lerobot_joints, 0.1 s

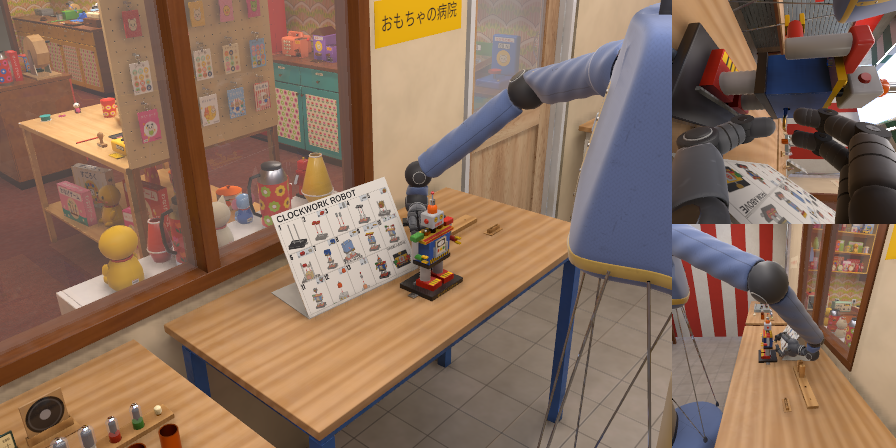R joints 66 50 -108 73 -47 81 11, 629 -271 114, -39 92 -8, 8 12 99, 20, tips 0 -22 159, 15 20 160, -15 20 160. Torso joints 887. Base. Camera 20 1373 1000, 43 -80 -42, -89 -46 -5
{"j1.pos": 65.6, "j2.pos": 49.7, "j3.pos": -107.8, "j4.pos": 72.7, "j5.pos": -47.0, "j6.pos": 80.5, "j7.pos": 10.8, "grip.pos": 13, "thumb_x.pos": 0.0, "thumb_y.pos": -21.8, "thumb_z.pos": 158.5, "index_x.pos": 15.2, "index_y.pos": 20.1, "index_z.pos": 160.2, "middle_x.pos": -15.2, "middle_y.pos": 20.5, "middle_z.pos": 159.8, "t1.pos": 886.8, "forward.pos": 0.0, "left.pos": 0.0, "turn_left.pos": 0.0}

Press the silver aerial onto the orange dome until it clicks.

{"j1.pos": 68.5, "j2.pos": 50.1, "j3.pos": -111.0, "j4.pos": 72.8, "j5.pos": -48.6, "j6.pos": 79.9, "j7.pos": 10.9, "grip.pos": 13, "thumb_x.pos": 0.0, "thumb_y.pos": -21.7, "thumb_z.pos": 158.6, "index_x.pos": 15.2, "index_y.pos": 20.1, "index_z.pos": 160.1, "middle_x.pos": -15.2, "middle_y.pos": 19.8, "middle_z.pos": 159.7, "t1.pos": 886.9, "forward.pos": 0.1, "left.pos": 0.1, "turn_left.pos": 0.0}
